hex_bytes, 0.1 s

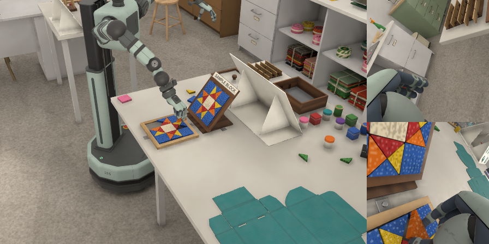R -12 1020 1487, 0 100 1, 76 1 -65, 10, tips 12 23 105, 13 55 105, 6 37 56, -8 35 50. L 145 879 2363, -1 100 1, -99 -1 16, 81, tips 13 10 103, 18 -89 104, 3 -89 105, -11 -90 102. Base. Camera 1929, 0 57 82, 100 0 0

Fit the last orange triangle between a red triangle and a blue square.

7EF81A863800800800FFF800800800800800800800800800800800800800800800800800800000800800800800800800800800800800800800800800800
